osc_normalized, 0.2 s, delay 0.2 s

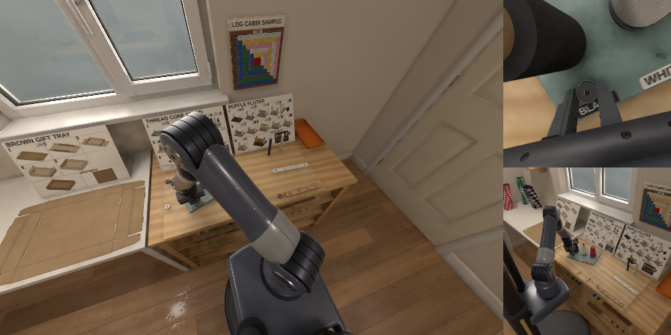R 466 274 791, 18 3 -98, 13 -99 -1, 24. Base. Camera 14 131 1533, 60 -19 -78, -31 -95 0

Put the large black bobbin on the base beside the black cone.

[0.000, 0.000, 0.000, 0.000, 0.000, 0.000, 0.30, 0.000, 0.000, 0.000]
